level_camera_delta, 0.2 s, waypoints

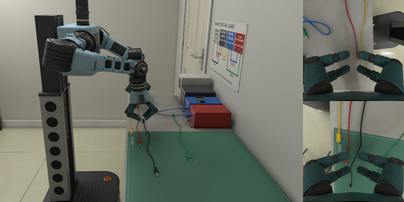R -25 435 1007, 12 99 -4, 96 -11 25, 15, tips 19 -16 109, 19 16 109, -19 15 109, -19 -15 109. L -53 435 1330, 11 99 -7, -99 12 11, 14, tips 19 15 109, 19 -15 110, -19 -15 109, -19 15 109. Base. Camera 509, 1 33 95, 100 -3 0

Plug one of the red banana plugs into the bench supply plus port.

R490531487505517510501t500500500i500500500m500500500r500500500 L495531496506483511501t500501500i500500499m500500500r500500500 B500500500
